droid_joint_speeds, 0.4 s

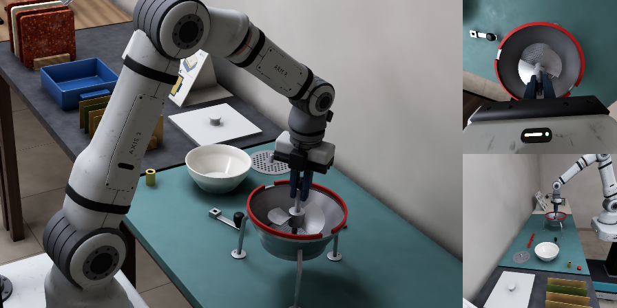R joints -4 19 110 0 52 -29, 537 34 1031, 0 1 -100, 54 -84 0, 12. Torso joints 517. Camera -315 -996 1880, 48 72 -50, 85 -52 5

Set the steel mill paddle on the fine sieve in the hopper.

[0.00, 0.01, 0.02, 0.00, -0.02, 0.00, 1.00, 0.000]
